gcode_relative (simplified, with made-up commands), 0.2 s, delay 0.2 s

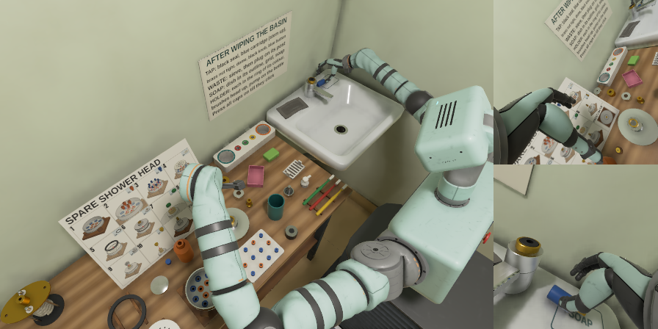R 735 -444 120, 28 31 -91, 96 -10 26, 39, tips 13 13 104, 20 65 105, 5 65 105. L 519 382 314, 0 0 -100, -94 34 0, 81, tips 13 10 103, 18 -89 104, 3 -90 105. Base. Camera 135 566 968, 45 -39 -80, -69 -72 -4

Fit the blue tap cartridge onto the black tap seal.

T1 G91 G1 X-0.7 Y0.0 Z-10.8 A0.0 B0.0 C0.0 S39.5
